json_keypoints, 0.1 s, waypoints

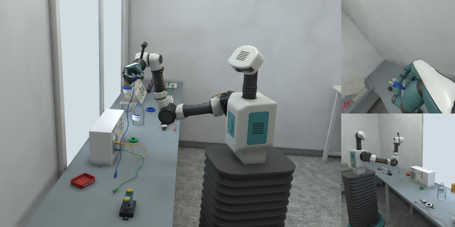R 516 -118 539, -24 91 -34, 97 26 1, 1, tips 18 35 106, 19 56 108, 6 46 62, -10 43 55, -23 43 50. Base. Camera 687 1400 896, -21 -93 -32, -98 20 5
{"arm": {"points": [544.4, -226.8, 580.1, 505.8, -120.4, 538.7, 526.0, -115.1, 538.9], "thumb": [17.7, 34.9, 105.7], "index": [18.8, 55.8, 107.6], "middle": [6.2, 45.9, 61.7], "ring": [-10.2, 43.4, 55.1], "little": [-22.7, 42.7, 50.3]}, "base": [0.0, 0.0, 0.000]}

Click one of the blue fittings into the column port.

{"arm": {"points": [545.0, -226.9, 579.6, 508.1, -120.2, 537.7, 527.6, -115.3, 537.8], "thumb": [18.9, 47.8, 98.6], "index": [21.6, 42.1, 98.6], "middle": [6.2, 45.8, 61.0], "ring": [-10.5, 43.5, 54.3], "little": [-22.0, 42.2, 49.5]}, "base": [-1.1, 0.3, 0.000]}
